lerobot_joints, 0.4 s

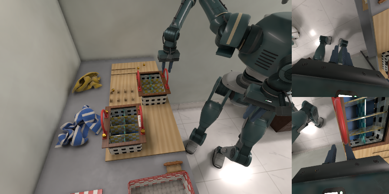R joints 53 140 -83 139 95 -58 -37, 126 -467 131, 1 -2 -100, 60 -80 2, 27. L joints 99 7 -88 104 -81 90 -84, 337 -51 204, 0 -1 -100, -2 -100 1, 14. Torso joints 362. Base. Camera 786 -228 614, -60 -35 -72, -50 87 0
{"right_j1.pos": 53.0, "right_j2.pos": 140.4, "right_j3.pos": -82.5, "right_j4.pos": 139.5, "right_j5.pos": 95.2, "right_j6.pos": -57.6, "right_j7.pos": -37.2, "right_grip.pos": 25, "left_j1.pos": 98.9, "left_j2.pos": 7.2, "left_j3.pos": -88.4, "left_j4.pos": 104.1, "left_j5.pos": -80.7, "left_j6.pos": 90.3, "left_j7.pos": -84.0, "left_grip.pos": 12, "t1.pos": 362.2, "forward.pos": 0.0, "left.pos": 0.0, "turn_left.pos": 0.0}

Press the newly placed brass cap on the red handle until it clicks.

{"right_j1.pos": 52.7, "right_j2.pos": 138.9, "right_j3.pos": -83.9, "right_j4.pos": 138.1, "right_j5.pos": 95.5, "right_j6.pos": -57.2, "right_j7.pos": -38.0, "right_grip.pos": 25, "left_j1.pos": 99.1, "left_j2.pos": 6.6, "left_j3.pos": -88.3, "left_j4.pos": 103.3, "left_j5.pos": -80.4, "left_j6.pos": 90.6, "left_j7.pos": -84.2, "left_grip.pos": 12, "t1.pos": 360.1, "forward.pos": 0.1, "left.pos": -0.1, "turn_left.pos": 0.0}
